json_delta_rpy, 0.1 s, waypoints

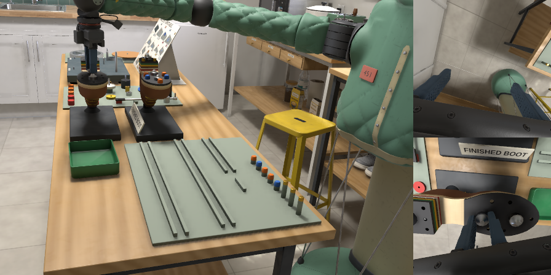R 891 -457 1002, 0 0 -100, -15 99 0, 22. L 564 563 1156, 0 0 -100, 0 -100 0, 110. Base. Camera 1142 788 1306, -44 -81 -39, -89 45 7

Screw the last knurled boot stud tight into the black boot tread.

{"right": {"position": {"x": 0.0, "y": 0.3, "z": -3.4}, "rotation": {"roll": 0.4, "pitch": 0.2, "yaw": -8.5}, "grip": 0.12}, "left": {"position": {"x": 0.1, "y": 0.2, "z": -0.2}, "rotation": {"roll": 0.0, "pitch": -0.1, "yaw": 0.0}}, "base": {"forward": -0.1, "left": 0.2, "turn_left": 0.0}}
